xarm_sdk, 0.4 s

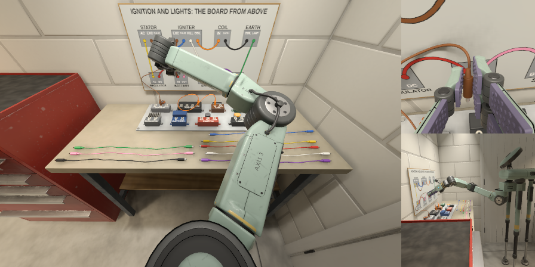R 927 117 228, 88 -1 -47, -6 -99 -9, 10. Base. Head 0 43. Camera 239 0 442, 73 0 -68, 0 -100 0
arm.set_servo_cartesian([926.6, 116.6, 227.9, -168.9, -61.1, -13.3])
arm.set_gripper_position(74)
base.move(0.0, 0.0, 0.0)
head.move(0.1, 43.0)

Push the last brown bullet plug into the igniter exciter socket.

arm.set_servo_cartesian([920.1, 111.0, 133.9, -178.6, -72.5, -1.6])
arm.set_gripper_position(59)
base.move(0.1, 0.0, 0.0)
